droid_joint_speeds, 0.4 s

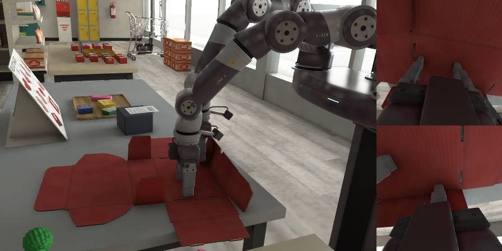R joints -16 58 18 75 6 33 11, 482 -59 26, -8 3 -100, -1 -100 -3, 0. L joints -13 69 14 55 0 41 12, 562 70 15, 1 0 -100, -3 -100 0, 76. Torso joints 755. Base. Camera 762 842 472, -24 -91 -34, -97 24 4

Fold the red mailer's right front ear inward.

[-0.01, -0.01, 0.01, 0.01, 0.00, -0.01, 0.00, 1.00, 0.00, 0.00, 0.00, 0.00, 0.00, 0.00, 0.00, 0.19, 0.000, 0.000, 0.000, 0.000]
